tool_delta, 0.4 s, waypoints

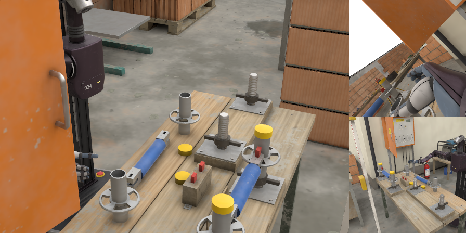R -244 828 1215, 99 -2 -15, -15 -10 -98, 76, tips 13 -5 104, 18 83 105, 3 84 105, -10 84 102, -24 84 88. Base. Camera 1744, 0 48 88, 100 -1 0

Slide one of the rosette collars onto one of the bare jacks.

R441494519500500500497t500501500i500498500m500498501r500499500l500499500
